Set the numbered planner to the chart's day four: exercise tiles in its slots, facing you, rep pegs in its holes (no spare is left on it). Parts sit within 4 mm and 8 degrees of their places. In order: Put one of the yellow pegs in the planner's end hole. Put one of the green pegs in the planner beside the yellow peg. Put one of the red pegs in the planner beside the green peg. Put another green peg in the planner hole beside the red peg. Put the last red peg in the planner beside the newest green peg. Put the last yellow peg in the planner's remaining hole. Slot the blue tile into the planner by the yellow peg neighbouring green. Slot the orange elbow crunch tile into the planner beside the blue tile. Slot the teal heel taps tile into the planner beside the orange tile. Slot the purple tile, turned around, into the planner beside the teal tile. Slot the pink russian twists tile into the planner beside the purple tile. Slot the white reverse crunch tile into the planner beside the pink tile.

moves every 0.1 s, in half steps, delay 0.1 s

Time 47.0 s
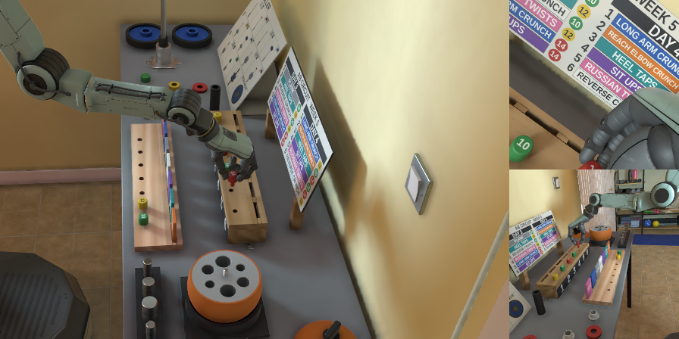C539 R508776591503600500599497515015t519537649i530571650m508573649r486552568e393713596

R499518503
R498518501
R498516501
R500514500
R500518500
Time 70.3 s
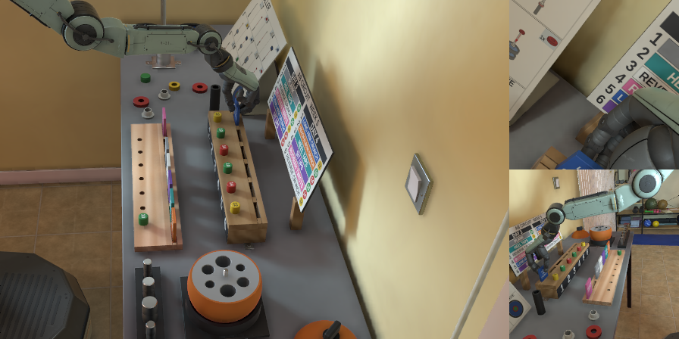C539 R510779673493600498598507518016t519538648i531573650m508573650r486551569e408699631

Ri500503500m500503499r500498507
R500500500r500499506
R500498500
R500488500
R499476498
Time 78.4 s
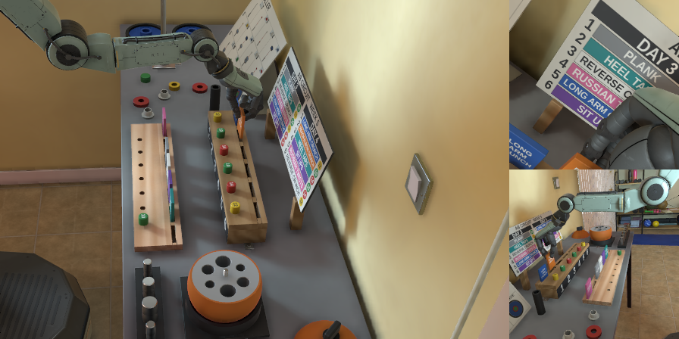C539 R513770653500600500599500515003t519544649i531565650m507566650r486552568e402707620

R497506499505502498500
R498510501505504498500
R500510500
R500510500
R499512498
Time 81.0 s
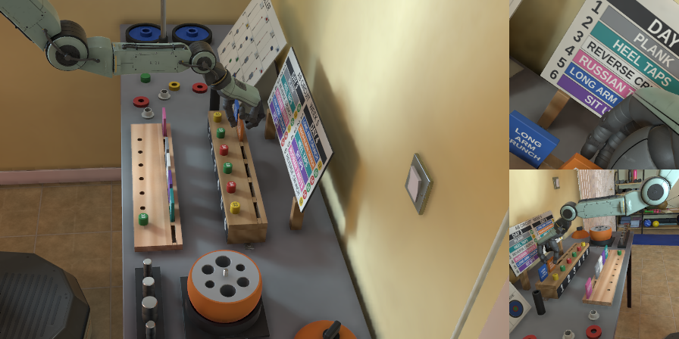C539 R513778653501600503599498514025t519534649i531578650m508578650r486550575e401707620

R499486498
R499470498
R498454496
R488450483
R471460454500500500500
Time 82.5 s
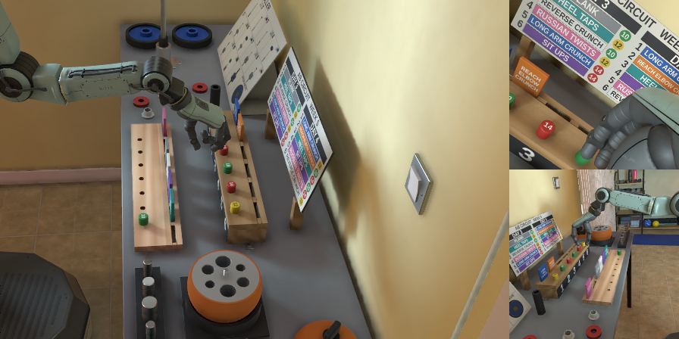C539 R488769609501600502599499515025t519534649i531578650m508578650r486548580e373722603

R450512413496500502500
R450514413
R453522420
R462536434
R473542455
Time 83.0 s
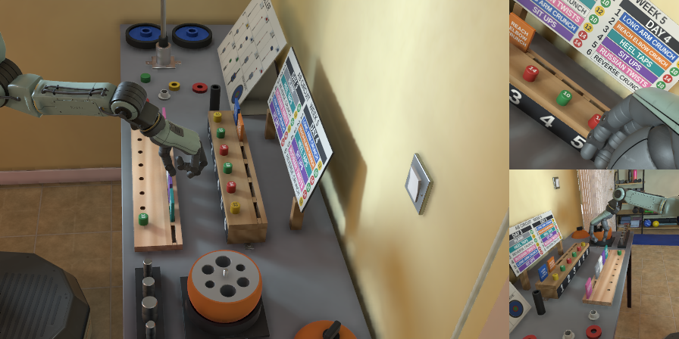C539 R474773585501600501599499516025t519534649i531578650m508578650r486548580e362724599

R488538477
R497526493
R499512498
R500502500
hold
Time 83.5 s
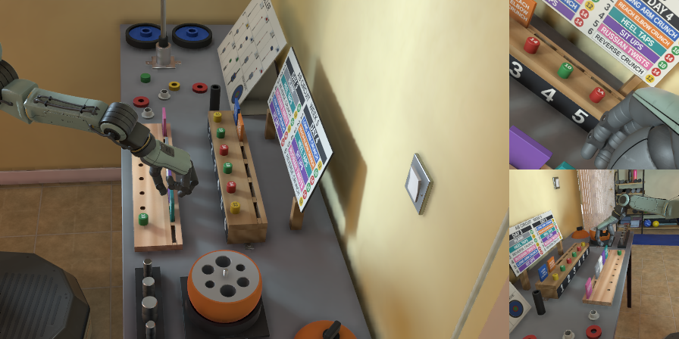C539 R470781578500600500599500516025t519534649i531578650m508578650r486548580e360724599

hold
R501512502t500504500i500496500m500497500
R501524502t500506500i500494500m500495500
R498532501i500494500m500495500
R500532500t500505500i500494500m500495500
R500524500t500505500i500494500m500495500
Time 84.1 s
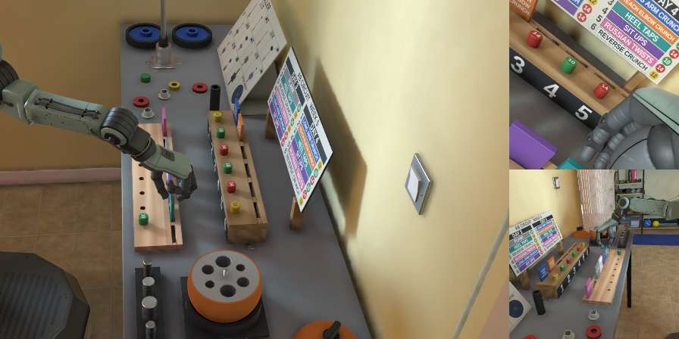C539 R470786578500600500599500515015t519539649i531573650m508574650r486548580e360724599

R500512500t500505500i500494500m500495500
R500506500t500505500i500494500m500494500
Rt500500499i500498500m500494500
Rt500502499i499497499m500499499
Rt501510497i499495498m499497498r500500499
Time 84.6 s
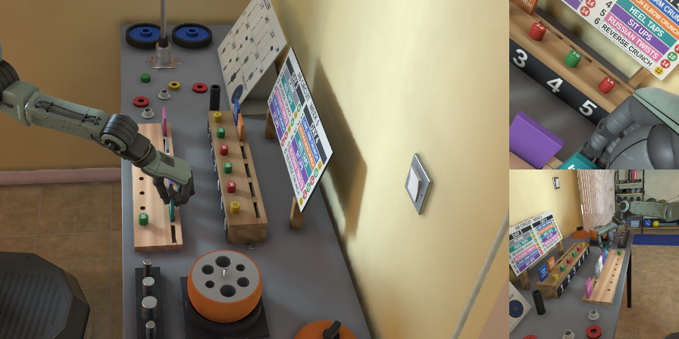C539 R470789578500600500599500515005t519543649i531567651m509567651r486548580e361724599

Rt502518495i498492497m499496497r500500496
Rt502522492i498490496m499492496
Rt502520493r500500496
R500498500r500500497
R500488500r500500497
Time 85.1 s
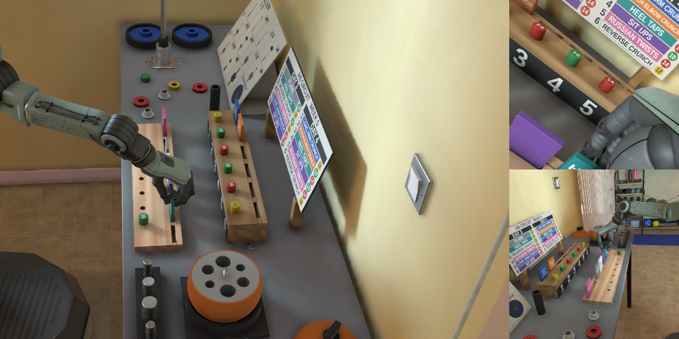C539 R470789578500600500599500515003t519545648i531566650m508567650r486548576e361724599

R500476500r500501497
R503460501r500501497
R511442504
R529426507r500501497
R546418514
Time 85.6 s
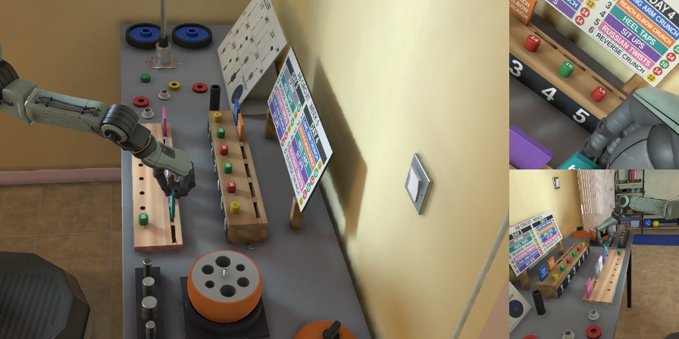C539 R471780579501600500599499515003t519545649i531566650m508567650r486549571e361724599

R555430539
R556450567r500501498
R553470588
R548488597
R544496598
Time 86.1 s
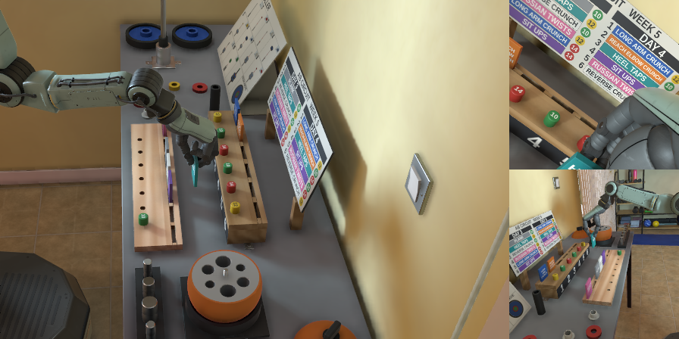C539 R485764593500600500599500515003t519545649i531566650m508567650r486551568e373721599

R542500599
R544500598
R548498597
R558498590
R568502579
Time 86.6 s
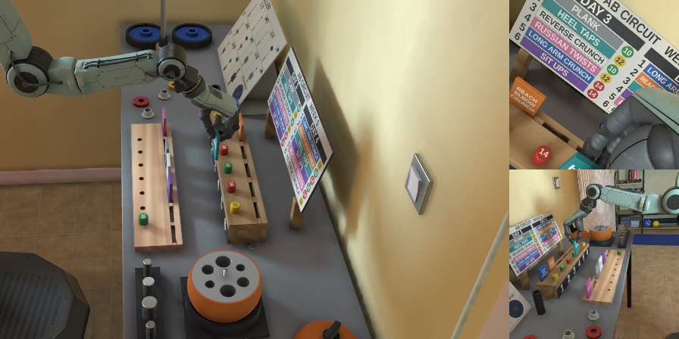C539 R498764620500600500599500515003t519545649i531566650m508567650r486551567e384718607

R576510551
R574520524
R549526506
R519528498
R503518497
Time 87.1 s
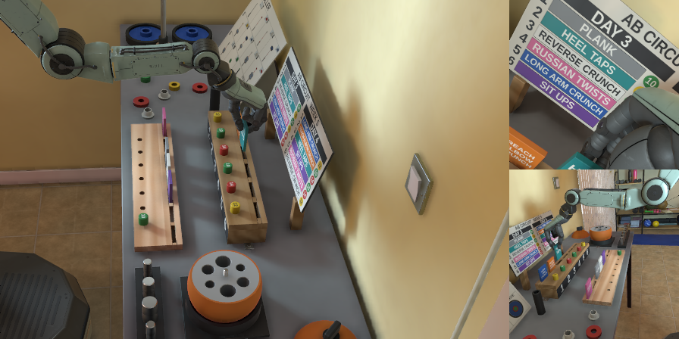C539 R516768634499600500599501516003t519545649i531566650m508567650r486551567e402708612

hold
hold
hold
hold
hold
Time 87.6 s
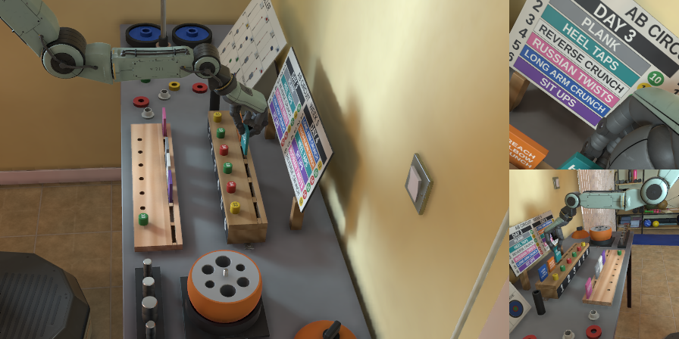C539 R516770633500600500599500515003t519545649i531566650m508567650r486551567e402708612

R497506499499504498500
R497510499501506497500
R498512501502504499500
R500510500
R500512500
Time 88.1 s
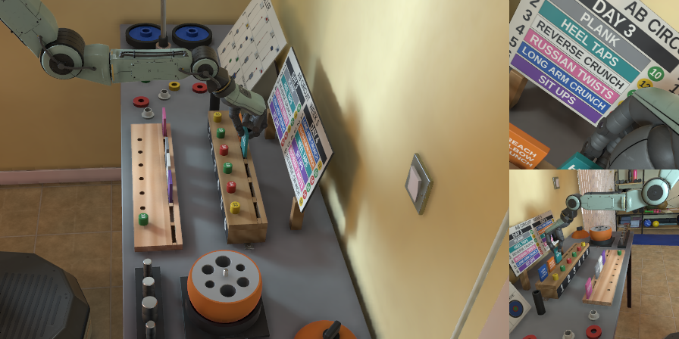C539 R516772633501600501599499513003t519545649i531566650m508567650r486551567e401708612

R500514500
R500516500
R500518500
R500518500
R500514500
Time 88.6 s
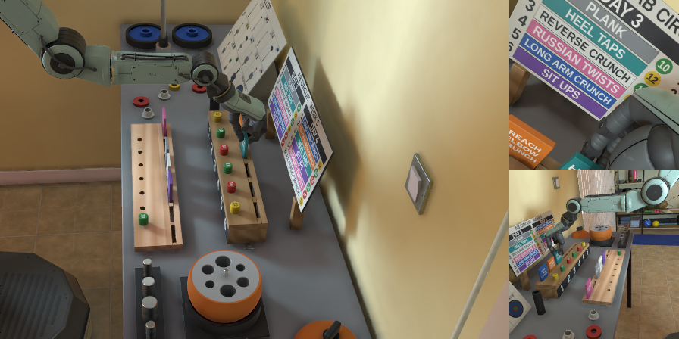C539 R516776633501600501599499513003t519545649i531566650m508567650r486551567e402708612

R500506500
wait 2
Rt501510497i499495498m500496498
Rt500501500i500499500m500499500
Rt500499500i500501500m500501500
hold
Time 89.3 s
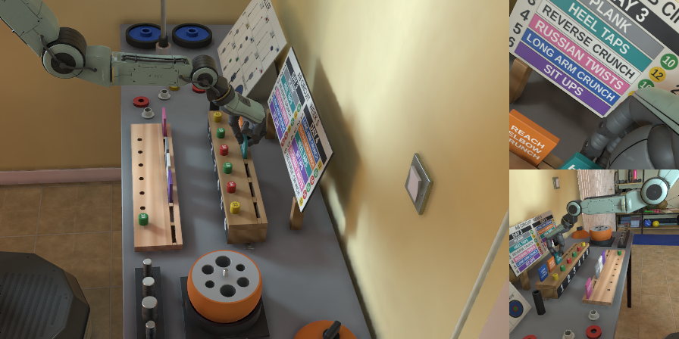C539 R516778633501600501599499513005t519544649i531567651m508568650r486551567e402708612

Rt500500499i500501500m500501500
Rt500499500i500501500m500501500
Rt500495500i500505500m500505500r500500501
Rt500491500i499510500m500509500r500498506
Ri499510500r500497508
Rm500505500r500498508
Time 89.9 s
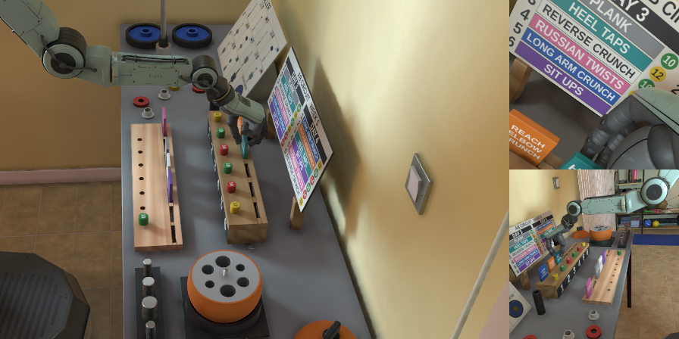C539 R516778633501600501599499513019t519537649i531574650m508575650r486550571e402708612

Rt501499500r500500506
Rr500500504
R500494500i500500499
R500484500
R499470498r500500501
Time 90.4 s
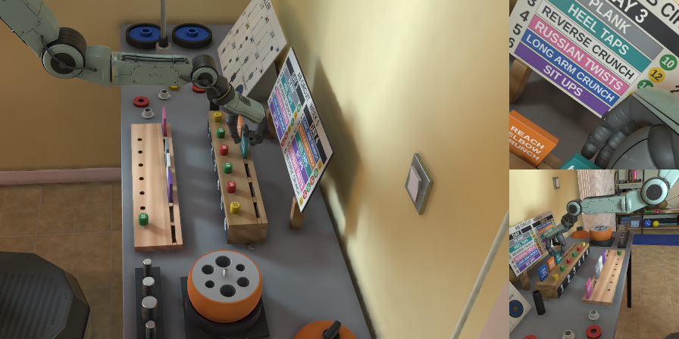C539 R516777633501600501599499513025t520534649i530578650m508578650r486548579e402708612

R497452499
R483450488499506498500
R462462469501514497500
R449482459503528497500
R452498462504546494500
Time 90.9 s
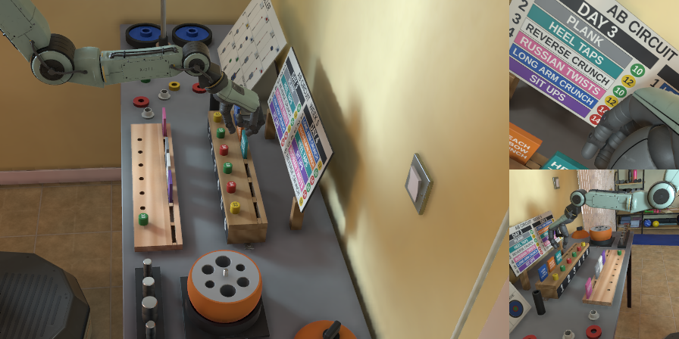C539 R511767629503600501600497504025t520534649i530579649m508578650r486548580e395712611

R459508468506556493500
R465512472506560493500
R470510476507560492500
R470510476508562494500
R470510476511562495500
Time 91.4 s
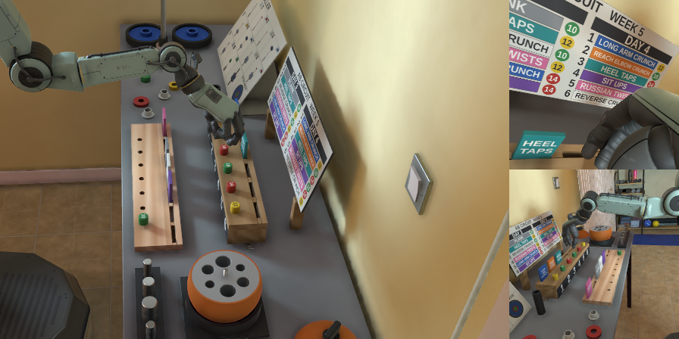C539 R500768620512599505587492452025t520534649i530579649m508578650r486548580e381718611

R472508477511562495500
R473508479511562495500
R474508481513562494500
R474508481514562496500
R473506479515562500500
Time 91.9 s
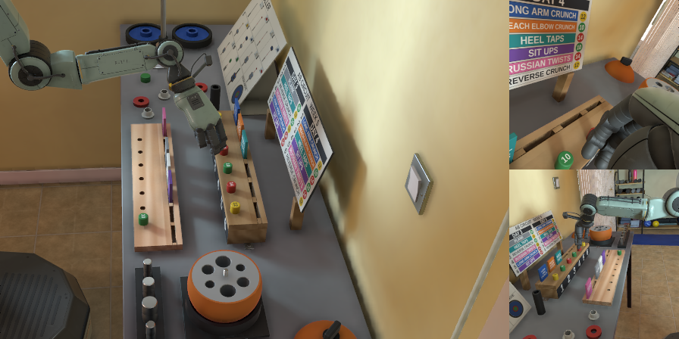C539 R493770614521597508545497411025t520534649i530579649m508578650r486548580e380719614

R475506478517562499500
R475508478517562499500
R476508480518562501500
R474508481521562502500
R473506479521562502500
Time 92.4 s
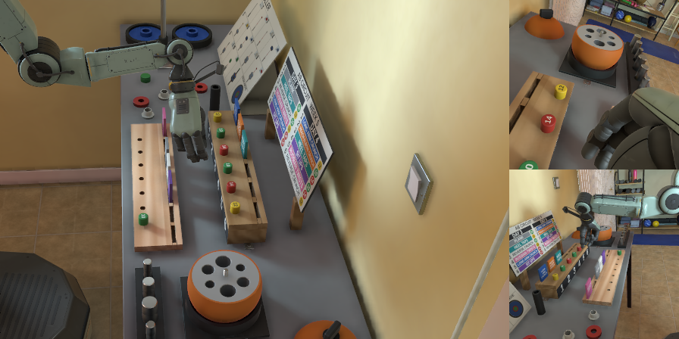C539 R486772609528596510487514402025t520534649i530579649m508578650r486548580e386716614

R474506477521560502500
R472508477522560501500
R470510478522560501500
R470510478523558503500
R470512476524558505500
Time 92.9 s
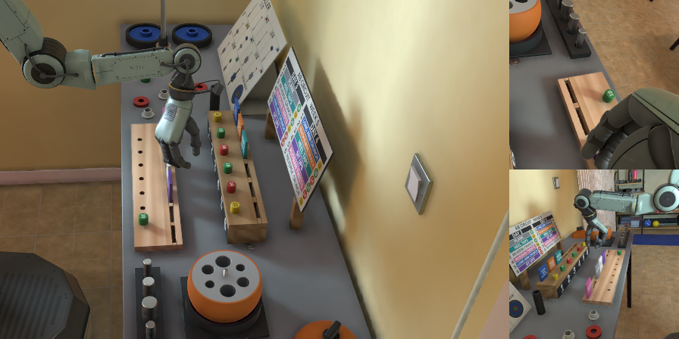C539 R478774603534593512436532430025t520534649i530579649m508578650r486548580e390715611

R467516475525558506500
R463520477526558508500
R462522480523550507500
R467524486516534506500
R477518493509520505500
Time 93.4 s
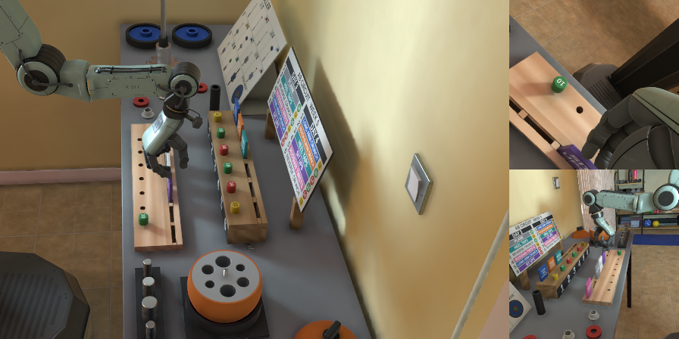C539 R469779597536592514410538479025t520534649i530579649m508578650r486548580e390715603

R490510498
hold
hold
hold
R498512501t500502500i500499500m500497500
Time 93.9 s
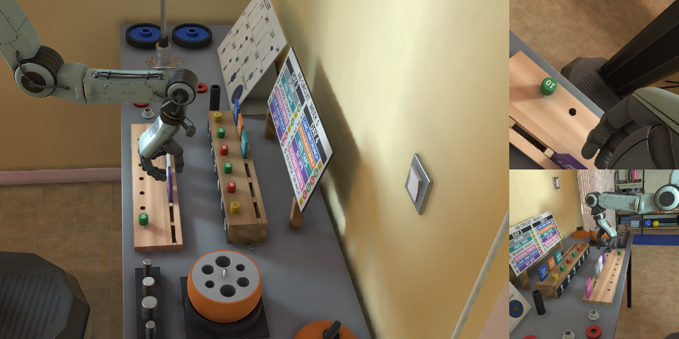C539 R467781596535592514408537485025t520534649i530579649m508578650r486548580e389716602

R496526500t500505500i500497500m500495500
R496532500m500495500
R498534501t500504500i500497500m500495500
R500526500t500504500i500497500m500495500
R500514500t500504500i500497500m500495500
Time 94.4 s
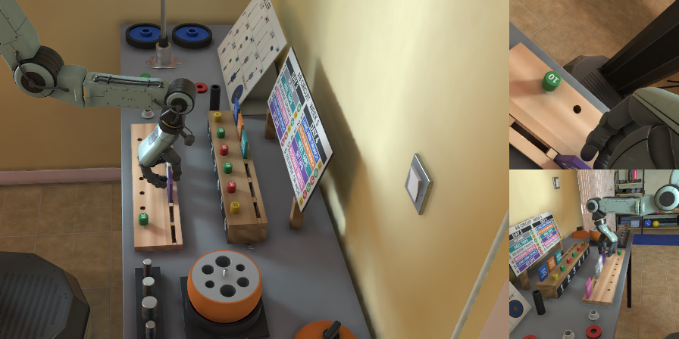C539 R466789596535593514408537485015t520539649i530575650m508572650r486548580e388716602

Rt500504500i500496500m500494500
Rt500504500m500494500
R500500500t500499500i500496501m500500499
Ri500496501m500501499
Ri500495500
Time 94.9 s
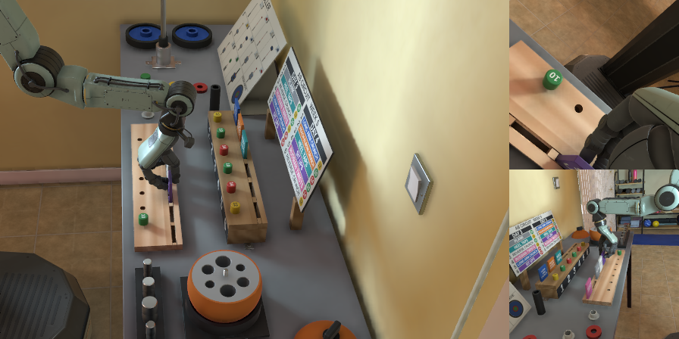C539 R466790596535593514408537485009t520541649i530570650m508568650r486548580e389716602

Rt500502500i500497500m500499500
Rt500510497i500496498m499496498r500500499
Rt501517495i499494497m499493497r500500496
Rt502521493i498491496m499491496
Rt502518494i498490496r500500496
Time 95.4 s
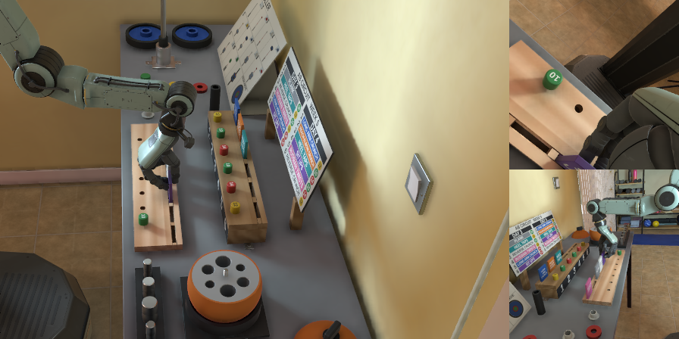C539 R466790596535593514408537485005t520543648i531568650m508567649r486548577e389716602

R502490499r500500497
R502478499r500500497
R503464501500500496500r500501497
R507456501499498494500r500501497
R517454503495490494500i498490496m500490495r500501497
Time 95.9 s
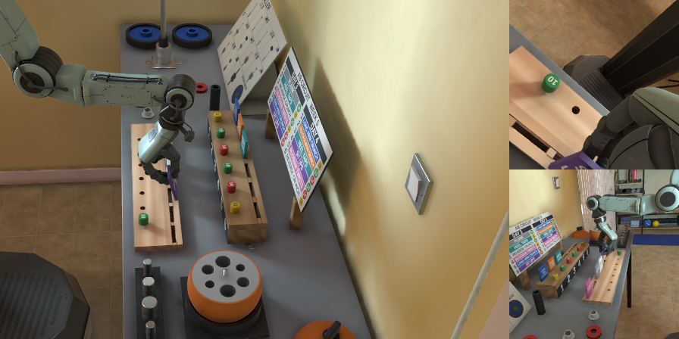C539 R467784596537592515409539485003t520545648i531568650m508568650r486549572e388716602

R531452506490478493500
R534460507482462495500m499490495r500501497
R529470507475448498500
R527476507472444502500
R526480508472442502500r500502499
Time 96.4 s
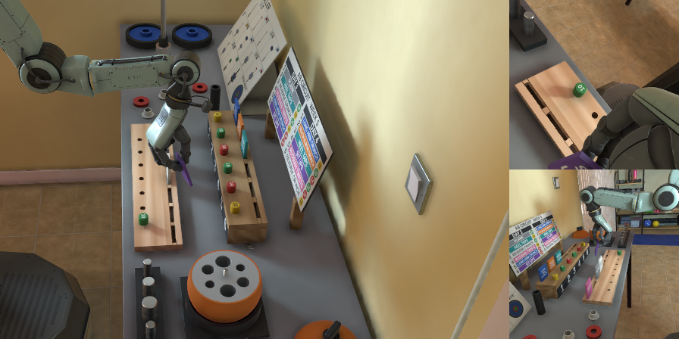C539 R474773598535593513422537450003t520545648i531568650m508567650r486550568e390715606

R525484506474442501500
R523486507475442503500
R524486509476442504500
R522488510477442504500
R522490510479440503500
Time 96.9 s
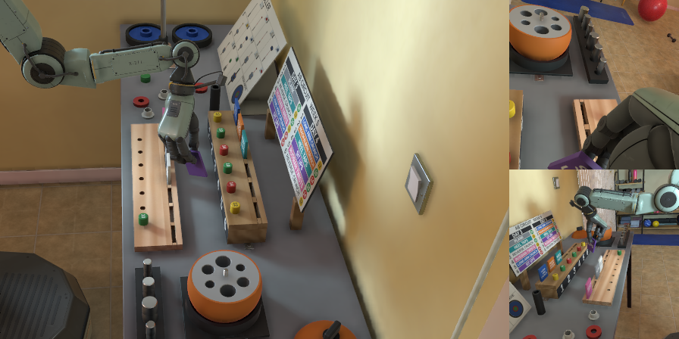C539 R481769600526596508463518409003t520545648i531568650m508567650r486552567e389715611

R522490510480440505500
R522492510480440505500
R522494510483440506500
R520494511484440507500
R523494512485438507500
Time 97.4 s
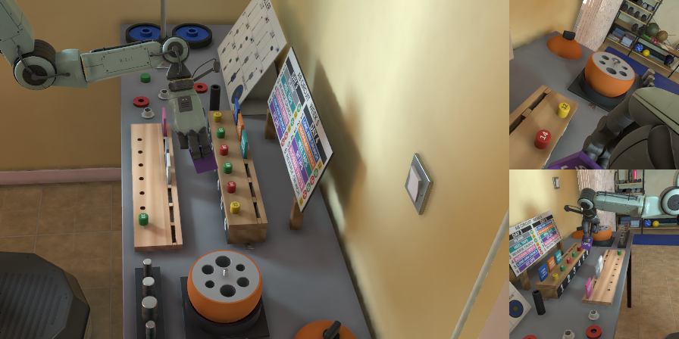C539 R487766602517598503520499402003t520545648i531568650m508567650r486552567e383717613

R523496512487438506500
R521496512488440508500
R523496512489440509500
R523496512489438509500
R523498512492438510500
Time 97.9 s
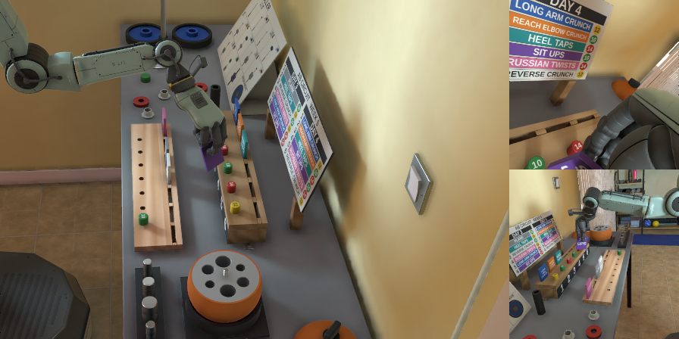C539 R493765606508600497572492431003t520545648i531568650m508567650r486552567e379719611

R525498511494438511500
R528496514494438511500
R530496513496438511500t503515495i498489496m499489494
R534496513497438512500
R537496514499440512500
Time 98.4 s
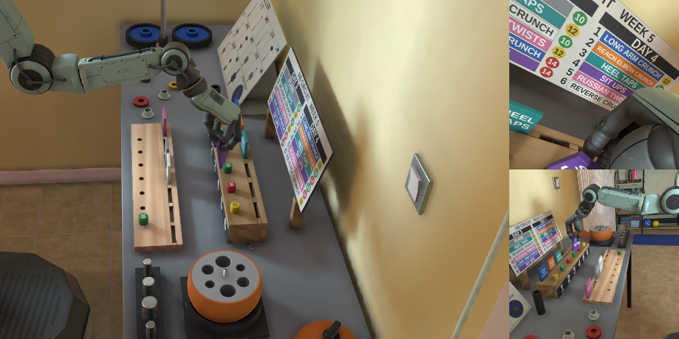C539 R500764609500600492599499485003t520545648i531568650m508567650r486552567e383718608

R548496514500454509500
R559500513501470506500
R565510512502486504500
R564520511
R543526507
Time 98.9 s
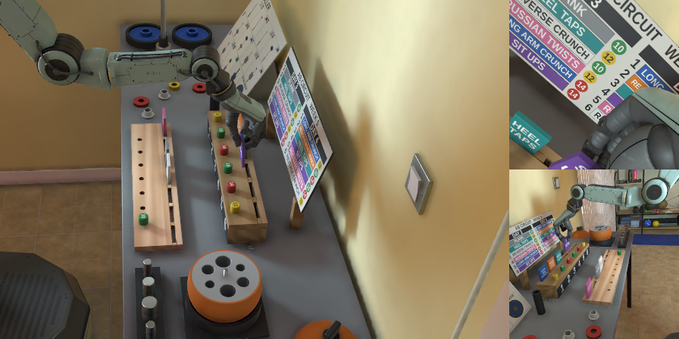C539 R515766613495599490598506516003t520545648i531568650m507567649r486552567e401708606

R517528503
R503518501
R498504501
hold
hold
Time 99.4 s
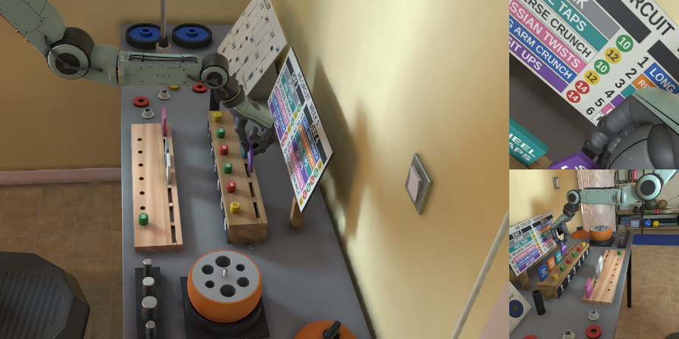C539 R519770613496599490599506516003t520545648i531568650m507567649r486552567e407704607

R501506502497498508500
R501512502496496515500
R501512502496496511500
R500514500
R500512500500500500500
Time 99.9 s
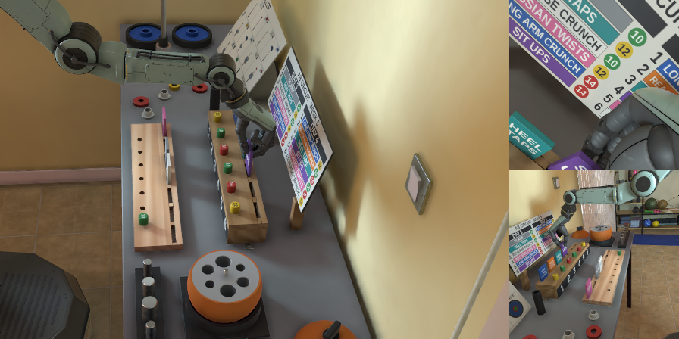C539 R519773614489599488597513518003t520545648i531568650m507567649r486552567e412701607

R499514498
R499516498
R500520500
R500518500
R500512500t502514495i497488495
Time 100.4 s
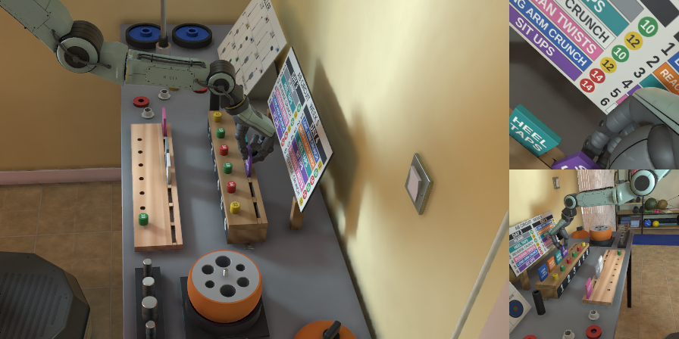C539 R519778614489599488598513518003t520545648i531568650m507567649r486552567e413700607

R500506500
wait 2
Rt502511497i498492497m500492496
Rt501504499i499497499m500497499
Rt500499500i500501500m500501500
hold
Rt500499500i500501500m500501500
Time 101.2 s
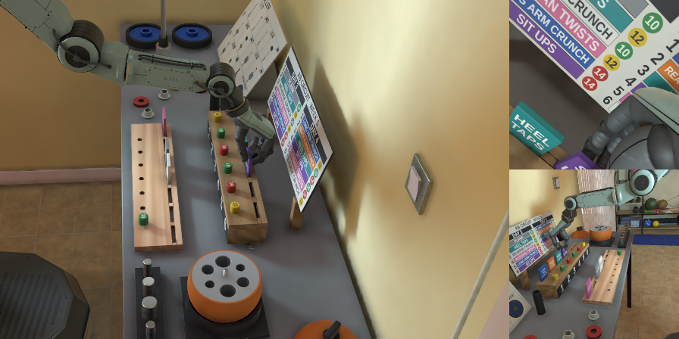C539 R519779614489599488598513518006t519543648i531569650m507568650r486552567e413699607

Rm500501500
Rt500497500i500503500m500503500
Rt500492500i500507500m500508500r500498503
Rt500491500i500508500m500508500r500497507
Rt500494500r500497508
Rm501503500r500498508
hold
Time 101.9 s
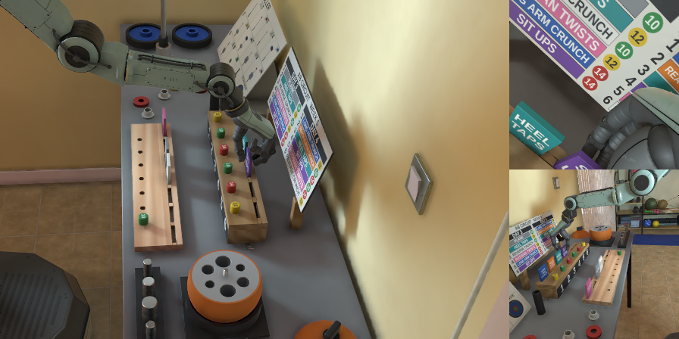C539 R519779614489599488598513518024t519534648i530577650m507577650r486549574e413699607

R500498500t500500501r500500504
R500490500
R500478500
R498460501
R494448505
